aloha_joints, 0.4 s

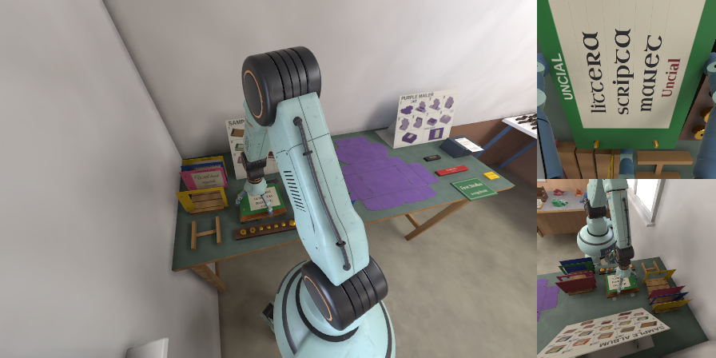R joints 16 32 120 5 23 -141, 393 -116 50, 0 1 -100, -51 86 0, 142, tips 0 -89 142, 78 44 142, -76 44 143. Torso joints 302. Base. Head -43 50. Camera 27 157 731, 47 -45 -76, -69 -73 0
[0.279, 0.550, 2.094, 0.089, 0.399, -2.461, 1.00, 0.000, -0.089, 0.142, 0.078, 0.044, 0.142, -0.076, 0.044, 0.143, 0.302, 0.000, 0.000, 0.000, -0.757, 0.865]

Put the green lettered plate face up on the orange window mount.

[0.278, 0.576, 2.092, 0.093, 0.376, -2.465, 1.00, 0.001, -0.085, 0.144, 0.074, 0.041, 0.144, -0.075, 0.043, 0.144, 0.302, 0.000, 0.000, 0.000, -0.755, 0.865]
